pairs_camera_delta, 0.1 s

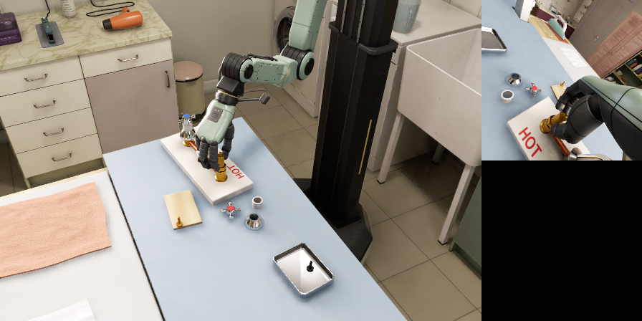R -62 -2 1327, 0 76 65, -56 54 -63, 33, tips 20 28 149, 31 80 150, 8 81 149, -13 49 74. Base. Camera 957, 0 -76 -65

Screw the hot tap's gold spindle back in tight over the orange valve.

position x=-2 y=+5 z=-9 grip=-9 thumb thumb_x=+0 thumb_y=+1 thumb_z=+0 index index_x=+0 index_y=+1 index_z=+0 middle middle_x=+0 middle_y=+1 middle_z=+0 ring ring_x=+0 ring_y=+0 ring_z=+5 | base forward=+0 left=+0 turn_left=+0.0
